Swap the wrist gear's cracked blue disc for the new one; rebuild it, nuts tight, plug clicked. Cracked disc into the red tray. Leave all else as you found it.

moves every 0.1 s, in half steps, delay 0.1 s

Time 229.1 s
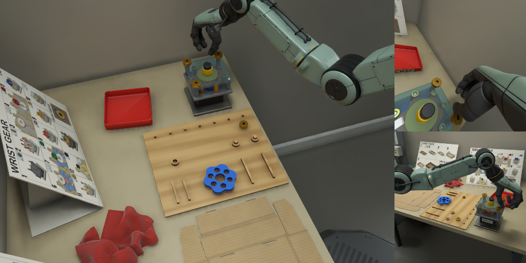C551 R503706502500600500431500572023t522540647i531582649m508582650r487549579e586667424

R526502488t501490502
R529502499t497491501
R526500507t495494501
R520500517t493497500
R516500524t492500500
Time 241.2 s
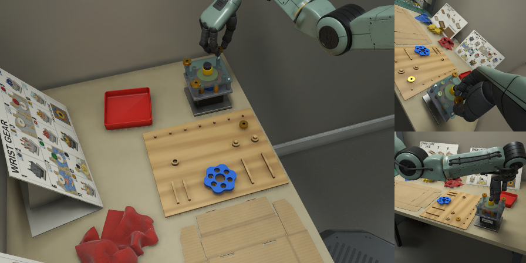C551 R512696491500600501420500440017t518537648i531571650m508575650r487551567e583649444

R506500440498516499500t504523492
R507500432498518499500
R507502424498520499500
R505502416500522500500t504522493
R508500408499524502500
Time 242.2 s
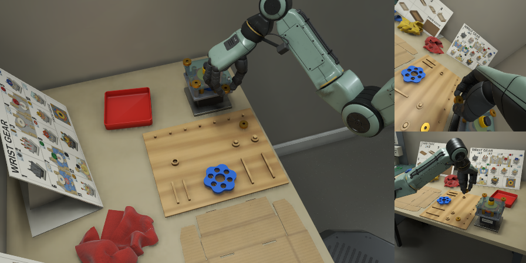C551 R516699449500600500403500478017t519537648i531572650m508574649r487551567e600681407

R501578491500516500500
R500580500500514500500
R500580500501512503500
R500582500501512503500
R500580500500514500500
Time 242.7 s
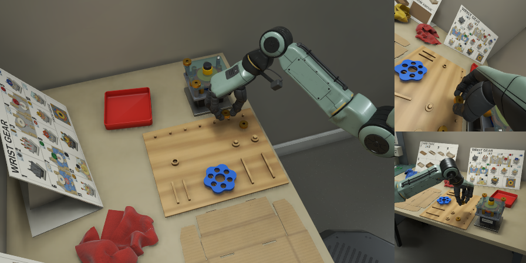C551 R516720445500600500400500493017t519537648i531572650m508574649r487551567e608686398

R500564500502510501500
R500546500502506501500
R500524500
R502508501
Rt503518495i498490497m500491497
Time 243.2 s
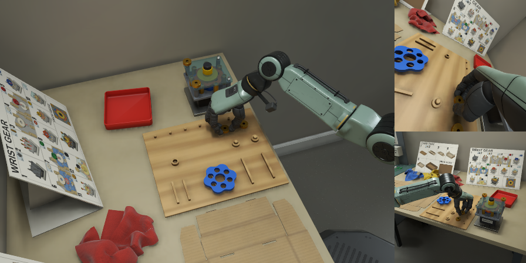C551 R516735445500600500400500502017t519537648i531572650m508574649r487551567e611687394

Rt503515496i498492497m500492497
Rt502514496m500493497
Rt501506499i499496499m500497499
Rt499500500i501500500m499500500
Rm500501500
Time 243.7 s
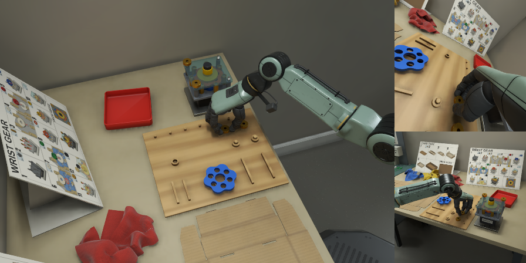C551 R516736445500600500400500501018t519536648i531572650m508574649r487551567e612687394

Rt500500499i500501500m500501500
Ri499501500m500501500
Rt500499500i499502500m500502500
Rt500495500i500507500m500506500r500499502
Rt501492501i499512500m501508500r500498506
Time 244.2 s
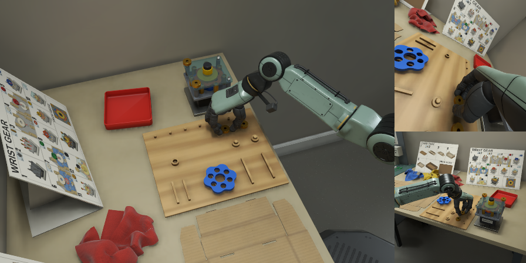C551 R516736445500600500400500501022t519534648i531574650m507577650r487551567e612687394

Rt501494500i500508500m501506500r500498509
Rt500498500r500498508
Rr500499506
Rr500500504
hold
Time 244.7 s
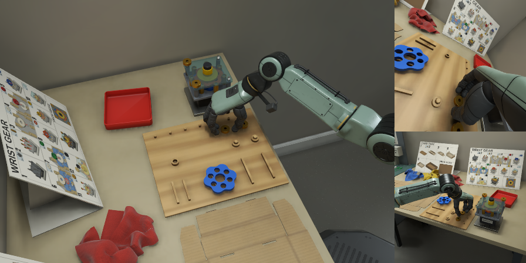C551 R516736445500600500400500501037t519528648i531584650m508584650r487548577e612687394

hold
R498470499500516500500
R498440499500532500500
R500430500500538500500
R501432498500538500500
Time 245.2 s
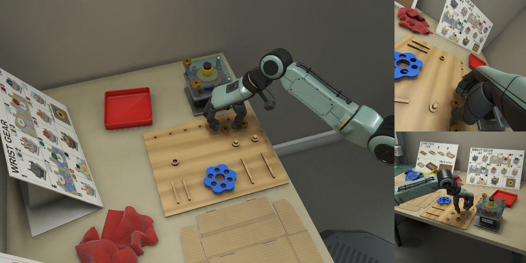C551 R516729445500600500401500514037t519528648i531584650m508584650r487549579e612688393

R500430500500538500500
R499430502501538498500
R499430502501536498500
R497434501500536500500
R496442502498538499500
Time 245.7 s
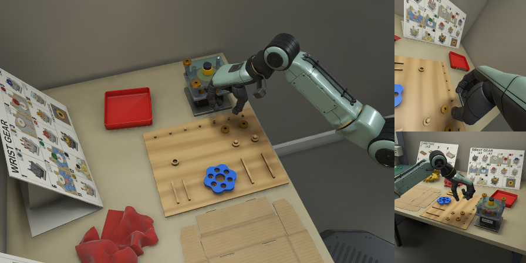C551 R516710445500600500412499548037t519528648i531584650m508584650r487549579e611687391

R493452507499538497500
R485464512501536498500
R481476516501536498500
R478486520500536500500
R477490521500538500500
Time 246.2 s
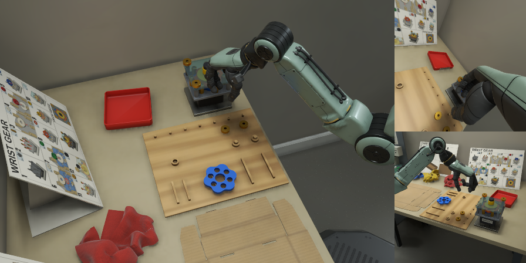C551 R513698448500600500435500576037t519528648i531584650m508584650r487549579e602685393

R478496524501538498500
R474498524501536498500
R474500524500536500500
R474500524500538500500
R475500525500538500500
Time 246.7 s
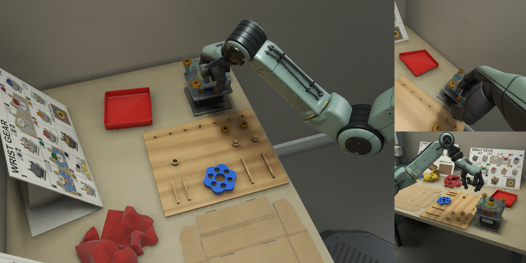C551 R507696454500600500467500594037t519528648i531584650m508584650r487549579e590680396

R474498526502536501500
R474498526503536499500
R475500525501538498500
R475500525500538500500
R474500524500536500500
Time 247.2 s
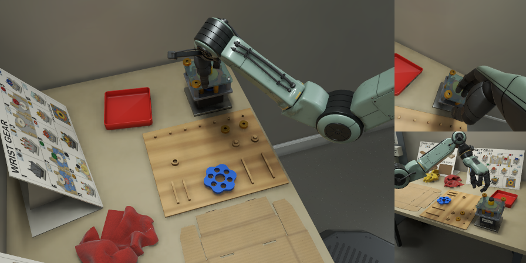C551 R500697461500600500503500600037t519528648i531584650m508584650r487549579e577672400

R478510520500530500500
R485518517502524501500
R491516511502516501500
R494508506500508500500
hold
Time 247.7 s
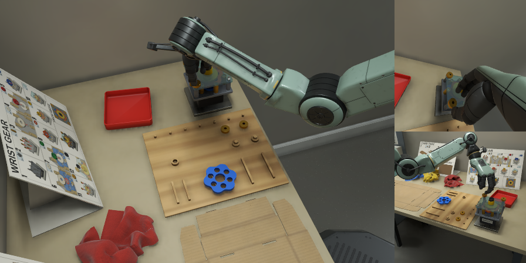C551 R494700466500600500529500596037t519528648i531584650m508584650r487549579e567663404

hold
R500500500
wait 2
R500520500
R500536500
R500534500
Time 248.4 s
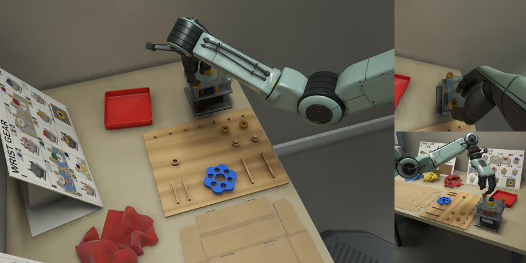C551 R494701467500600500530500595037t519528648i531584650m508584650r487549579e567663404

R500522500
R501512498
hold
hold
hold
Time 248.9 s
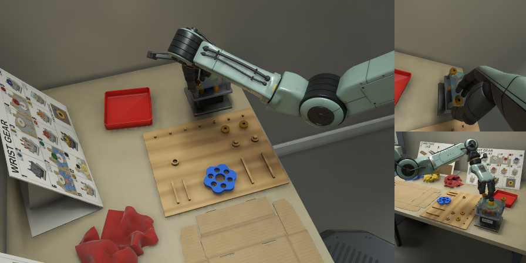C551 R494707466500600500530500595037t519528648i531584650m508584650r487549579e567664403

Ri500498500m500499500
Rt500504500i500494500m500495500
hold
Ri500494500m500495501
Rt500503501i500494500m500495501
Ri500494500m500495500
Rt500504500i500494499m500494499
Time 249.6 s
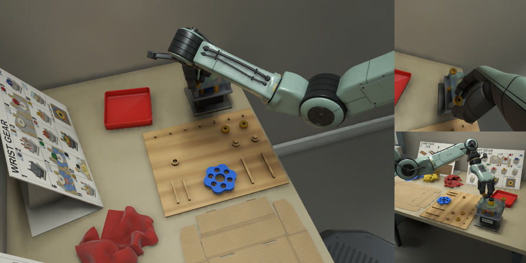C551 R494707466500600500530500595025t519532648i531576650m508578651r487549579e567664403

Rt500506500i499499500m500494500
R500500500t500502500i499498500m500499500
Rt501510497i499494498m500496497r500500499
Rt502518495i499490497m499492496r500500496
Rt502519494i498490496
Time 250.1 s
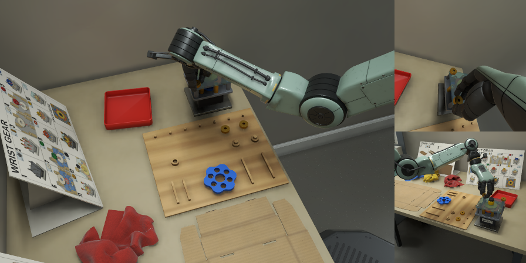C551 R494707467500600500530500595019t519535649i531573650m508574650r487549579e567664404

R500498500500496500500i498490497m499491497r500500496
R500498500500470500500r500500497
R500498500500442500500r500500497
R500498500500430500500r500501497
R500500500501428503500
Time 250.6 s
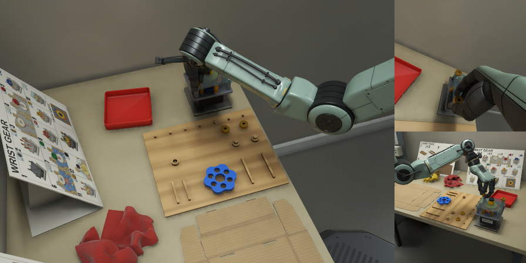C551 R494707466501600500501500600017t522536649i531573650m507572650r487549573e573668402

R500500500501430503500t498517495r500501497
R500500500500432500500t498520494i498488496m500492496r500501497
R500500500500432500500t499523493i498487496m500490496r500501497
R500500500499434502500t500525492i497486495m500489495r500501498
R502500501499436502500
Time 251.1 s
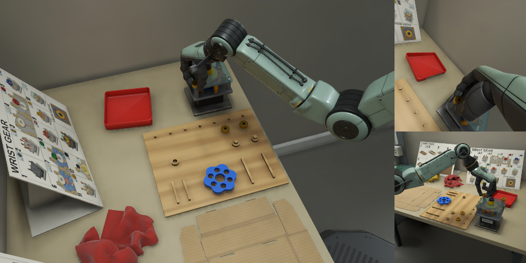C551 R494707466500600501439500579017t519536649i532572650m507573650r487551568e586676403

R501500503499442502500r500501499
R501500503500466500500
R501498503500488500500
hold
hold
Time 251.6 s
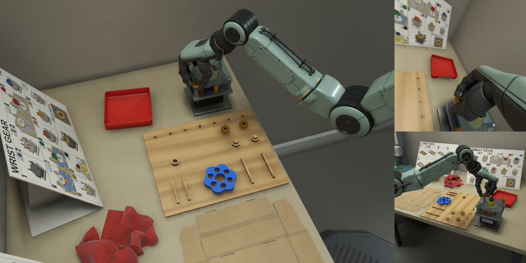C551 R494707466500600501415499553017t519536649i531572650m507572650r487552567e589677407

Rt501519494i498490497m500492496
Rt500507498i499497499m500497499
Rt500499500i500501500m500501500
hold
R500500500i500501500m500501500
Rt499500500m500501500
Rt500498500i500503500m500503500
Rt500494499i500509499m500507499r500499503
